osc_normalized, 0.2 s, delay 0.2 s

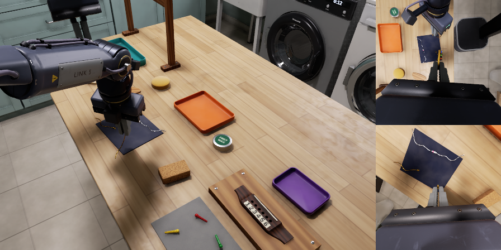R 564 184 66, 8 16 -98, 61 -79 -8, 4. L 565 333 231, -7 -37 -93, -99 17 0, 4. Camera 357 -374 584, 44 61 -66, 80 -60 -1

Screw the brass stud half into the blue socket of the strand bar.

[-0.062, -0.200, 0.153, 0.237, 0.024, -0.189, 1.00, 0.002, -0.244, -0.003, 0.000, 0.000, 0.000, 0.99]
